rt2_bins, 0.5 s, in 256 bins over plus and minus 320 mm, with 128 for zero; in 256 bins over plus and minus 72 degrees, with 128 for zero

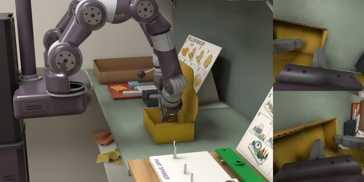R 419 -53 50, 2 66 -75, 3 75 66, 0. L 430 19 79, 0 1 -100, 2 100 1, 0. Base. Camera -5 -1613 584, 19 95 -26, 98 -21 -2

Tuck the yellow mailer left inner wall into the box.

0 127 94 153 81 125 140 254 128 130 142 128 126 118 254 128 128 128
